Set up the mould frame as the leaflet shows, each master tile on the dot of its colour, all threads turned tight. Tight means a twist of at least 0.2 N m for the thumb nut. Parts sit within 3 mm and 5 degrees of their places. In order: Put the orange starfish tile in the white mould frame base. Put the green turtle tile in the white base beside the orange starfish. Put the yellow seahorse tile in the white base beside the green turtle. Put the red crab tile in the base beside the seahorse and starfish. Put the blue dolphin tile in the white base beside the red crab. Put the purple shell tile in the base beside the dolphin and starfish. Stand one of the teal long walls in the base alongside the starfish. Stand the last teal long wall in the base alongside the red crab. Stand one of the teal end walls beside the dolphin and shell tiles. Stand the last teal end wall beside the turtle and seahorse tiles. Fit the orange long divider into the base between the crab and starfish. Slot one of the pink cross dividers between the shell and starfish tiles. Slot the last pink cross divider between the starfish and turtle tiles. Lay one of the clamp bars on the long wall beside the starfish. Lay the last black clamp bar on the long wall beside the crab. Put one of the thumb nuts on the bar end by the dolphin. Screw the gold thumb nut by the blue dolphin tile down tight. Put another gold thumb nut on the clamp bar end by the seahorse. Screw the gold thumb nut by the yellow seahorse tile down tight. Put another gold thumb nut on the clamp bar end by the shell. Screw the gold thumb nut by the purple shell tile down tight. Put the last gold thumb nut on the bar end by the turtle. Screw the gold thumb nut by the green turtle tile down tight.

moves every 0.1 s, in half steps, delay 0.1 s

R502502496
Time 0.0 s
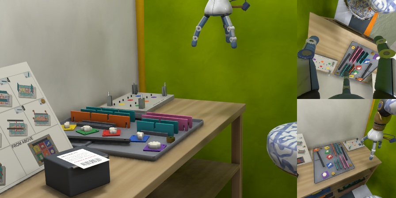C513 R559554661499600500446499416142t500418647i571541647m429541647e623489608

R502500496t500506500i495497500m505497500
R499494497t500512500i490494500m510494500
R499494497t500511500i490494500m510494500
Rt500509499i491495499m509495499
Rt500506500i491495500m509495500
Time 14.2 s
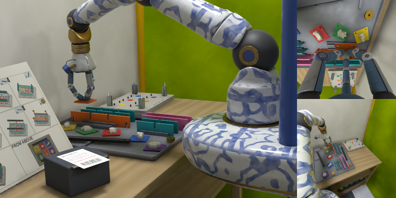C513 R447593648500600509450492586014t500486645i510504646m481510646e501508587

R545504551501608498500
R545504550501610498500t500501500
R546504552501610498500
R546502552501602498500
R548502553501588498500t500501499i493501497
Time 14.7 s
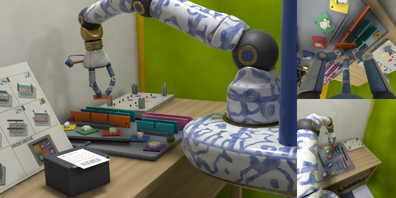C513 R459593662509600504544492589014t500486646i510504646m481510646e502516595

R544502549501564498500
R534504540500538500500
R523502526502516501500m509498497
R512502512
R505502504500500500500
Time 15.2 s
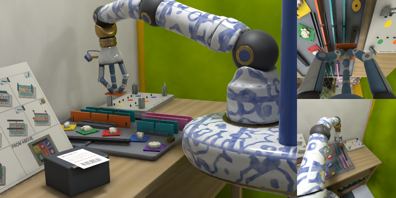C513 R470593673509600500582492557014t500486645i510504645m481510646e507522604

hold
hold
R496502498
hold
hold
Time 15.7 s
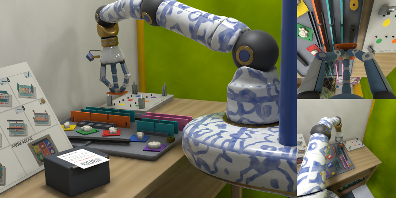C513 R471593674509600500582493557014t500486645i510504646m481510647e507523605

Rm509497496 B500498500
B500490500
B500479500
B501468500
B501459500
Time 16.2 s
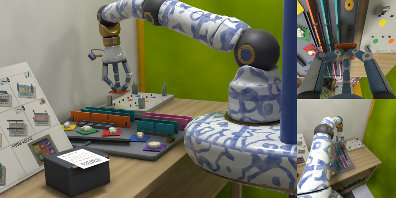C513 R473592679509600500582492557014t500486645i510504646m482510646e509523608

B501452501
B501449502
R519498511499502502500 B501445500
B501445500
B501447500
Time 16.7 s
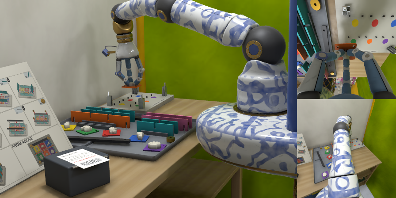C513 R484593702509600500582493557014t500486645i510504646m482510646e520523631

R494504495 B501453500
B501460500
B501470500
B500481500
hold
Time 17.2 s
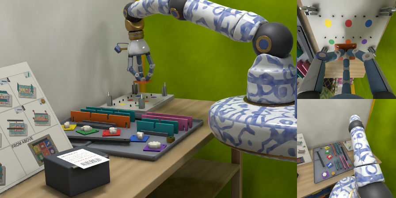C513 R493593722509600499582493557014t500486645i510504646m482510646e529523651

hold
hold
hold
hold
hold
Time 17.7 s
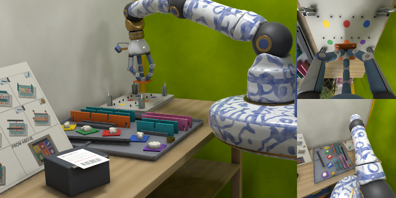C513 R493593722509600500582492557014t500486645i510504646m482510646e530521652

hold
hold
R504514495501502498500
R506530496501504498500
R508546497
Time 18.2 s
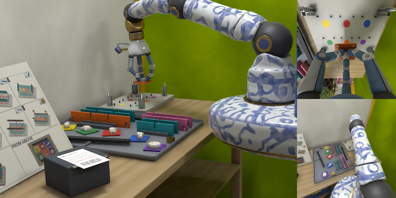C513 R493595722510599500582492556014t500486645i510504646m482510646e529521652

R511554496
R509546495
R506530496
R504518495
R503510497
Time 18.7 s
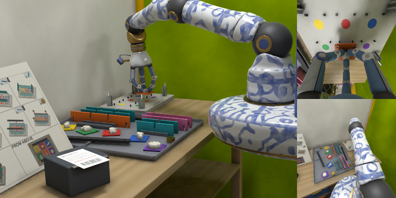C513 R495605722510599500583491555014t500486645i510504646m482510646e528525652

hold
hold
R503500495
Rt500500501
hold
hold
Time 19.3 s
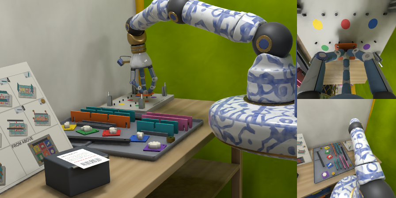C513 R495606722510599500583492555014t500486646i510504646m482510646e528525652

Rt500500499
hold
hold
Ri493501498
R504500495
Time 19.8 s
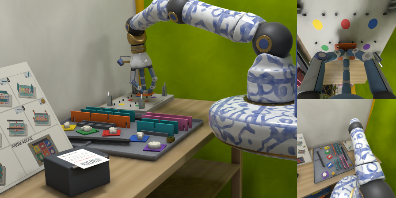C513 R495606722510599500583492555015t500486645i510504646m482510646e528525652

R506498492
R506498492
hold
Ri492501497
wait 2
R503510497503500499500
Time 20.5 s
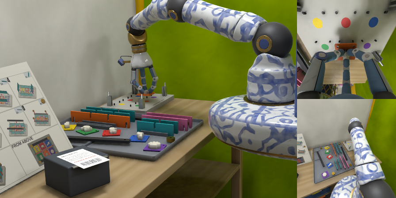C513 R495606722510599500583492555015t500485645i510504646m482510646e528524651

R503520499504500500500m509496496
R503524499506500501500
R503522497505498503500
R503520495
R500518496
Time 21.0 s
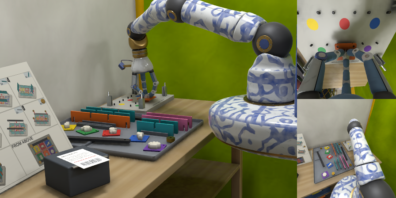C513 R496610722510599503583490556015t500485645i510504646m482510646e527524650

R500516496
R502512496
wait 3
Rm510497496
hold
hold
Ri496501498m505498498
Ri499500500m501500500
Rt500499500i501501500m499500500
Rt500498500i501501500m499501500
Rt500497500i502502500m498501500
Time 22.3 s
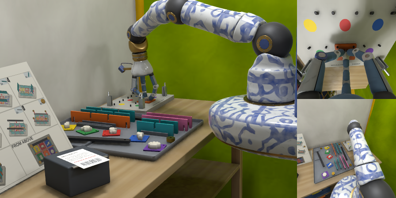C513 R495613723510599504582490556017t500485645i511504646m480510646e527526650

Rt500496501i503502500m498501500
Rt500492502i509506501m496503500
R502502496t500490502i510508501m498502500
Rt500489502i507506500m500501500
Rt500490502i503503500m502500500
R502496496t500491503
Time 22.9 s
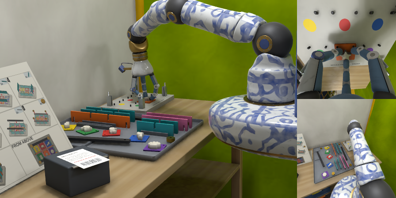C513 R496613723510599504583490556031t500479645i520511646m477513646e527525651

R503480495t500491503m502499500
R501458494t500493503
R501436494t500497501
R494430484500496500500t500505499
R480440462500488500500t500507498
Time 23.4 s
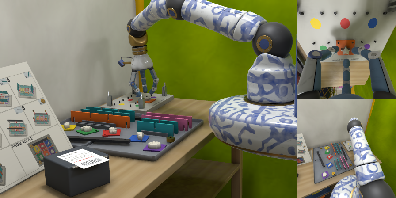C513 R496605722509599503583490556036t500469648i521512646m479512646e528521649

R464458435500466500500t500506499
R452476414499436502500
R447488405499412502500
R446496407498398504500
R451500411497394503500
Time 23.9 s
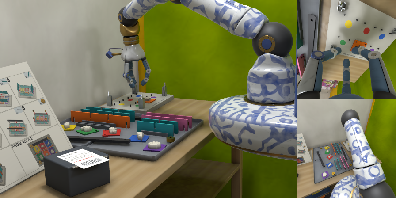C513 R486595706506600507553491584031t500476647i521512646m479512646e526507637

R454500417495394502500
R453498417496392500500
R453500417497394501500
R453500417497396501500
R453500417496392500500
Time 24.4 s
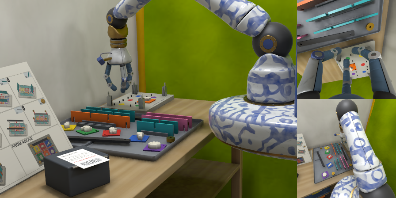C513 R473595685499600506461494592031t500476647i521512646m479512646e527498629

R452500418496394498500
R452500418496394498500
R453500417496394498500
R452500418499394497500
R451502416499396497500
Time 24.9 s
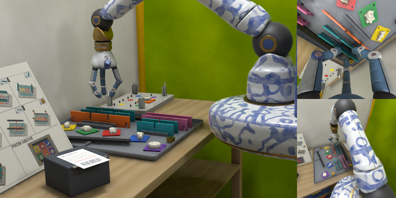C513 R460595663497600501402497520031t500476647i521512646m479512646e527498626

R447508410499398497500
R450522413499414497500
R458542428500442500500
R471552449500468500500
R486546474500486500500
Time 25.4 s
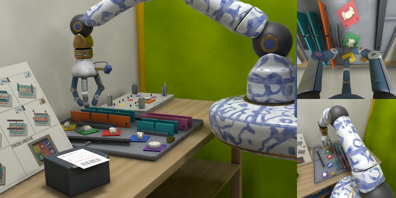C513 R447600642500600500417500444031t500476647i521512646m479512646e520505622

R496534489
R501520498
R501512498
hold
hold
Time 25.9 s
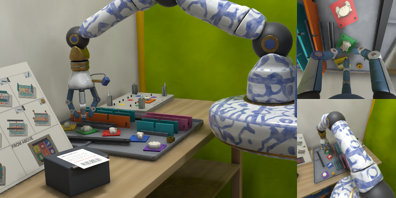C513 R445607639500600500421500439031t500476647i521512646m479512646e517510621

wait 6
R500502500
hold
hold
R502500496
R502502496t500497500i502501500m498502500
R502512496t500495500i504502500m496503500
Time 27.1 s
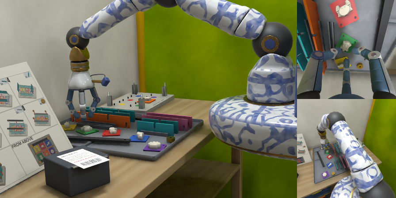C513 R445607640500600500420500439031t500476647i521512646m479512646e517510622

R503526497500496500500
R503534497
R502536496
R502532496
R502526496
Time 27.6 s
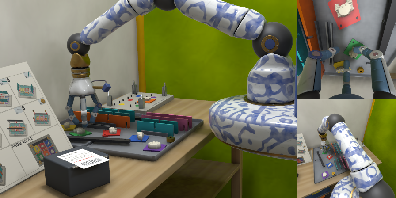C513 R445613639500600500422500438041t500471647i524514646m476514646e515513622

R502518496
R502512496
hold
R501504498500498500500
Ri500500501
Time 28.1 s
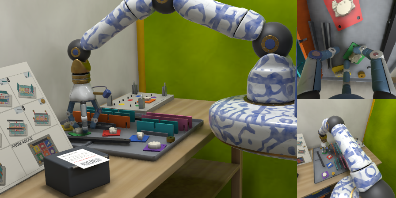C513 R445617639500600500422500438041t500471647i524514646m475515646e515515622

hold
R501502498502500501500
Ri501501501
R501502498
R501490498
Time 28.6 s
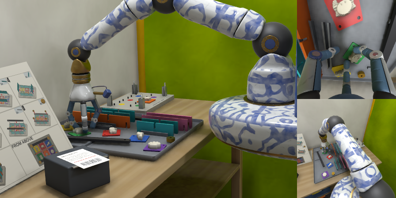C513 R445617639500600500422500437041t500471647i524514646m475515646e515515622

R501472498
R502444496
R500422496
R495416491
R491424487
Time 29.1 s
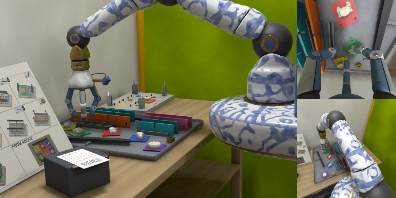C513 R445604639500600500422500437041t500471647i525515647m475515646e517509621

R483454479500498500500
R479490475
R480526477
R486552483
R493552490
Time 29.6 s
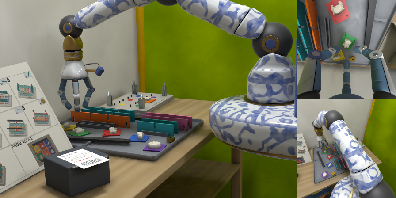C513 R440599634500600500423500437041t500471647i525515647m475515646e517509619

R498538495
R502522496
R502514496
hold
hold
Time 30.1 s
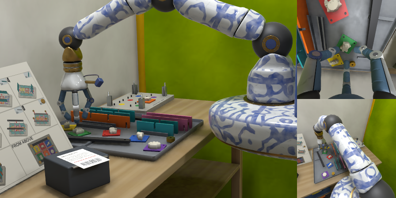C513 R440607634500600500423500437041t500471647i525515647m475515646e514513619

hold
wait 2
R501516498
R498530499
R498538499
R499536497500502500500
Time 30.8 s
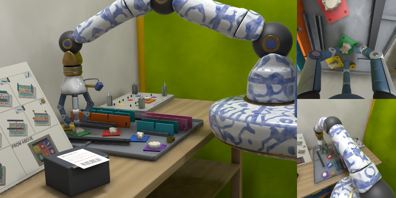C513 R439611634500600500423500437041t500471647i525515647m475515646e513515619

R502532496
R501526498
R501518498
R501512498
hold
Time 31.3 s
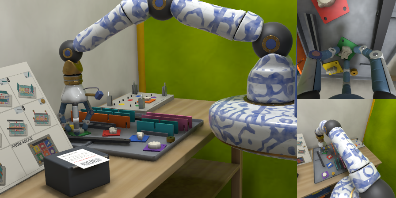C513 R439617634500600500422500437041t500471647i525514647m475515646e512519619

hold
Rt500505500i495497500m504497500
hold
Rt500505500
Rt500499500i495497500m504498500
Ri499500500m504498500
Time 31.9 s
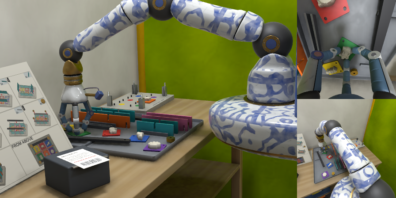C513 R439617634500600500422500437033t500475647i521512647m479512646e512520619

Rt500502499i498499499m501499499
Rt500506498i494497497m505497497
Rt500508498i492496497m506497497
R501494498
R501476498t500504499
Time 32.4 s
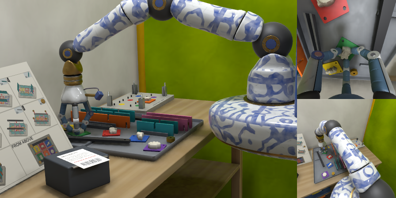C513 R439617634500600500422500437029t500477646i519511646m480511646e512520619

R504446500500504500500m506497498
R508416506500510500500
R519404522500528500500
R533414544501554498500
R547440566501580498500e532452512
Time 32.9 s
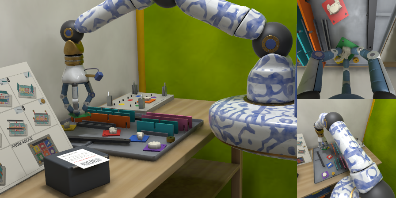C513 R442600637499600500414499449029t500478646i519511646m480511646e516510619

R555468581501598498500e527464517
R561488588501606498500e527476523
R565498594501610498500e522484528
R566502592501610498500
R562502590501608498500
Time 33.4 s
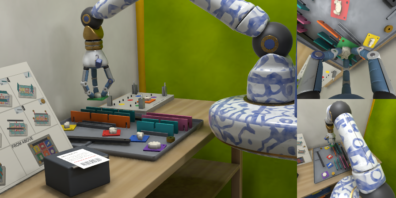C513 R457593660500600500407500537029t500478646i519511646m480511646e523500623

R564502591501610498500
R565502594500612500500
R564502591500610500500
R564502591501610498500
R565502594501604498500
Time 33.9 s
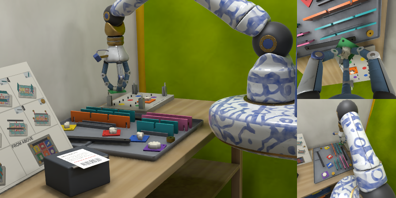C513 R473593685500600499481501598029t500478646i519511646m480511646e527499630

R568504597503594499500
R564512591503570499500m507498498
R552526573500540500500
R535542545500516500500
R515558520
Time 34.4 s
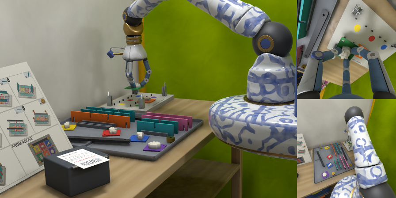C513 R488597708500600499542501591029t500478646i519511646m480511646e530505641

R504562502
R500552496t500503499i494498498m506498498
R500534496t500502499i495498498m505499498
R502522496
R502510496
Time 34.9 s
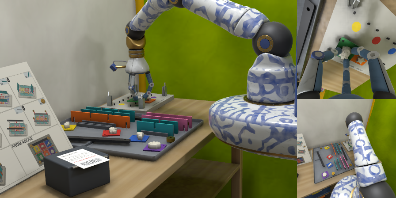C513 R489609709500600500543500590029t500477646i519511646m480511646e528512644

hold
R500500496
hold
hold
hold
R504504486502498501500
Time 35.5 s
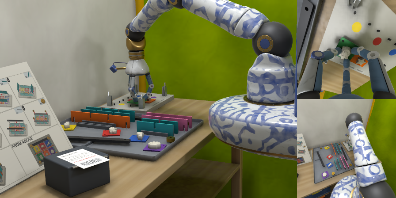C513 R489610709500600500543500591029t500477646i519511646m480512646e528513645

R507508479
R506510483502498501500i496498498m503497499
R503516493
R502516496
R502512496
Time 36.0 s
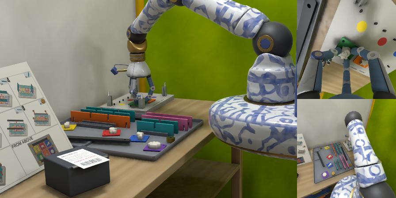C513 R490612707500600501541499591029t500477646i518511646m480512646e528511643

R502506496
Rt500503499
Rt500504499i496497499m504496499
Ri495497498m505496498
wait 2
Rt500502499i497498499m502498499
Rt500499500i500500501m500500501
Ri501501500m499501500
Rt500498500i502501500m498501500
Rt500498500i503502500m498501500
Rt500497500i503502500m497501500
Rt500496500i503502500m497502500
Ri503502501m496502501
